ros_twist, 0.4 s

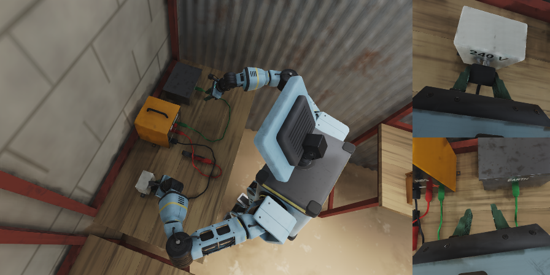R 647 -181 169, 49 28 -83, 50 -87 0, 43. L 518 405 52, 54 19 -82, 34 -94 0, 45. Base. Camera 180 511 1302, 23 -37 -90, -77 -63 7

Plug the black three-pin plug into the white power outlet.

right_twist: {linear: {x: 0.000, y: 0.000, z: 0.000}, angular: {x: 0.00, y: 0.00, z: 0.00}}
right_gripper: {position: 0.043}
left_twist: {linear: {x: 0.020, y: 0.009, z: -0.001}, angular: {x: 0.02, y: -0.03, z: 0.01}}
left_gripper: {position: 0.036}
cmd_vel: {linear: {x: 0.000, y: 0.000}, angular: {z: 0.000}}
